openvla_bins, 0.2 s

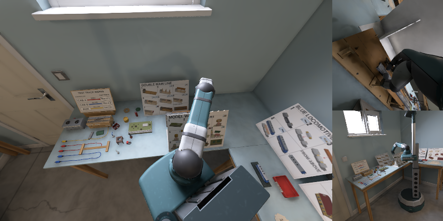R 248 16 978, -36 61 70, 11 78 -62, 5, tips 17 32 107, 18 59 109, 7 44 74. Base. Camera 858, 0 -63 -78

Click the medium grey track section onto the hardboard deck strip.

128 128 128 128 127 128 6 128 130 127 128 127 126 128 128 126 128 128 128
